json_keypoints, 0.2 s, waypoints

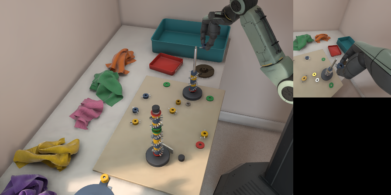R 184 -435 316, 19 -5 -98, -29 -96 -1, 12, tips 19 33 149, 21 74 150, 9 54 76, -13 51 68. Camera 879 333 960, -34 -65 -68, -86 50 -5
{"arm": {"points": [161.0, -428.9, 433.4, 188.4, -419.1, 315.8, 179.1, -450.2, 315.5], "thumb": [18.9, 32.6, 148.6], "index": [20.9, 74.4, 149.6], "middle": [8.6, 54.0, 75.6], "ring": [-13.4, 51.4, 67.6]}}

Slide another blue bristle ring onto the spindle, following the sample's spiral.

{"arm": {"points": [155.0, -441.2, 434.2, 180.3, -438.9, 316.5, 174.1, -457.9, 316.5], "thumb": [21.0, 48.3, 144.6], "index": [22.9, 59.7, 144.7], "middle": [8.6, 54.0, 75.5], "ring": [-13.4, 50.6, 68.2]}}
